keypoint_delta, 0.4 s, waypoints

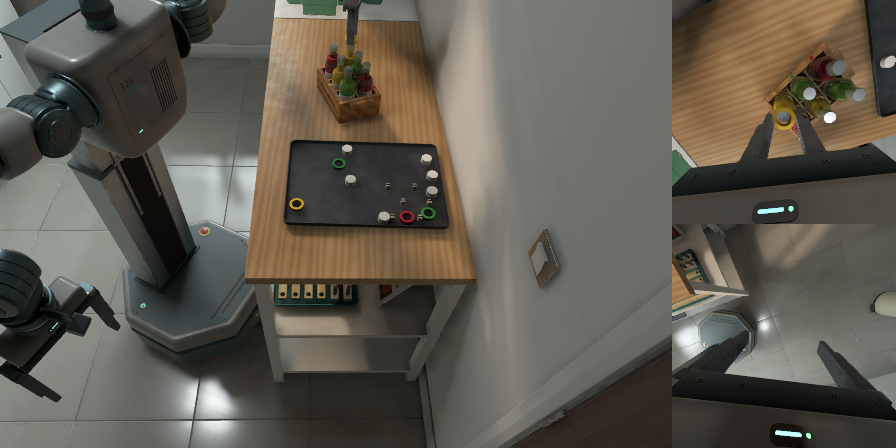R -403 790 289, 0 100 0, -45 0 -90, 128. L 85 875 1423, 0 100 0, -22 0 -98, 40. Base. Camera 1941, 3 80 59, 100 -4 0

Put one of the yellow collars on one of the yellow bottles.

R500500500500500500500500500 L499538500503500510499500491 B500500500
